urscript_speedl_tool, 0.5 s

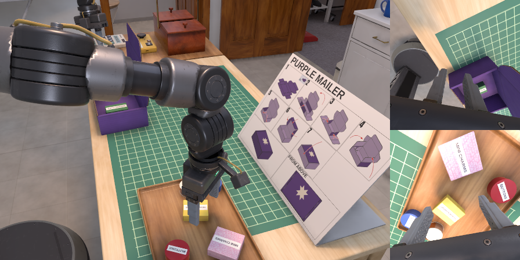R 20 548 484, -1 100 0, -50 0 -87, 80. L -370 461 1178, 11 98 -19, 94 -17 -31, 29. Base. Camera 624, 0 58 81, 100 0 0

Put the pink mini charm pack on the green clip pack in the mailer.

speedl(in_tool([0.121, 0.050, 0.010, 0.01, 0.00, -0.21]), a=5) # right
rq_move(71) # right
speedl(in_tool([0.000, 0.000, 0.000, 0.00, 0.00, 0.00]), a=5) # left
rq_move(188) # left
set_base([0.000, 0.000, 0.000])
